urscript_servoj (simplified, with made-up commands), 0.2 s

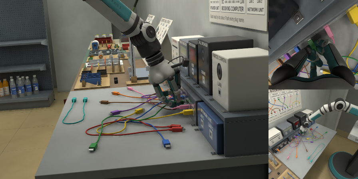R joints -27 65 66 -22 29 -136, 757 308 42, 40 0 -91, -91 -1 -40, 29, tips 0 28 100, 14 -1 147, 10 17 148, -11 17 147, -15 -1 147. Torso joints 710. Base. Camera 565 -905 379, 4 97 -23, 100 -6 -7
servoj([-0.4741, 1.1380, 1.1484, -0.3817, 0.5071, -2.3739])
rq_move(208)
set_thumb([0.000, 0.028, 0.100])
set_index([0.014, -0.001, 0.147])
set_middle([0.010, 0.017, 0.148])
set_ring([-0.011, 0.017, 0.147])
set_little([-0.015, -0.001, 0.147])
set_torso([0.710])
set_base([0.000, 0.000, 0.0000])

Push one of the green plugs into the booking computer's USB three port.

servoj([-0.4728, 1.1423, 1.1392, -0.3802, 0.5084, -2.3773])
rq_move(234)
set_index([0.000, -0.004, 0.140])
set_middle([0.007, 0.009, 0.145])
set_ring([-0.007, 0.011, 0.145])
set_little([-0.001, -0.003, 0.140])
set_base([0.000, 0.000, 0.0005])
